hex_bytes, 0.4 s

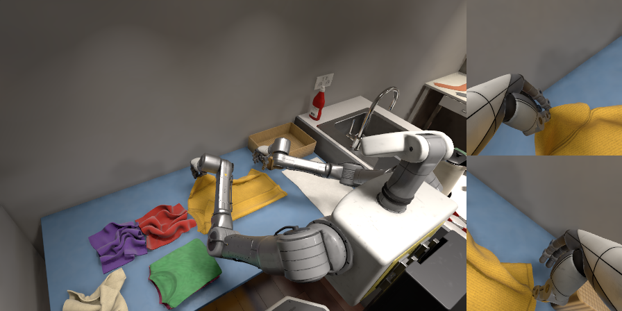R 198 1009 1096, -2 100 3, -52 -4 85, 43, tips 14 21 134, 25 81 135, 7 81 135, -12 81 131. L -108 982 966, -4 100 7, 52 8 -85, 0, tips 20 -55 129, 27 -63 136, 6 -58 134, -11 -55 131. Base. Camera 1081, 4 66 75, 100 -5 0

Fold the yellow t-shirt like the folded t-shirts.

80983283380E80780093D80080080080080080080080080080080080080076D8767DC7FD7E8FFF800800800800800800800800800800800800800800800
